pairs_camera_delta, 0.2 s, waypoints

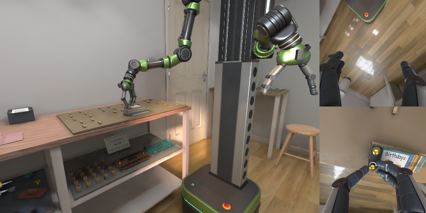R -193 -16 1014, 3 97 23, 51 -21 83, 16, tips 0 -17 145, 12 16 146, -12 16 146. L 443 -55 559, 3 98 22, 97 3 -25, 126, tips 0 75 145, 12 -74 147, -12 -74 147. Base. Camera 295, -3 -97 -22

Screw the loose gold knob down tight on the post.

R: position x=+0 y=+0 z=-2 rotation rx=-1.5 ry=-32.2 rz=-7.1 thumb thumb_x=+0 thumb_y=+0 thumb_z=+0 index index_x=+0 index_y=+0 index_z=+0 middle middle_x=+0 middle_y=+0 middle_z=+0 | L: position x=+0 y=+0 z=+0 | base forward=+0 left=+0 turn_left=+0.0
